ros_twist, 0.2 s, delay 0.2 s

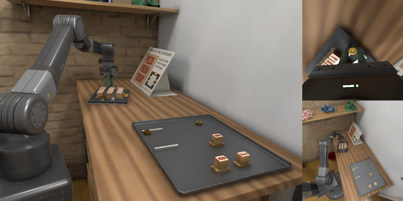R 534 528 40, 0 0 -100, 93 36 0, 25. Base. Camera 78 -677 365, 51 80 -31, 85 -52 5

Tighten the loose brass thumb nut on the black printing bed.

twist: {linear: {x: -0.002, y: -0.001, z: -0.001}, angular: {x: 0.00, y: 0.00, z: -1.16}}
gripper: {position: 0.040}
cmd_vel: {linear: {x: 0.000, y: 0.000}, angular: {z: 0.00}}
